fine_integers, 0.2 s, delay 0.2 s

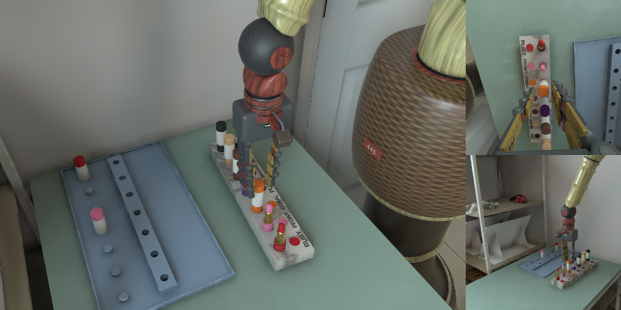R 513 38 894, 0 0 -100, 100 -5 0, 35. Base. Camera 799 549 1480, -31 -68 -67, -91 42 0
51276,3810,89393,22784,21607,-25,3455,0,0,0

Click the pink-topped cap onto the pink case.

55492,2309,92488,22799,21620,-62,3455,7,5,1
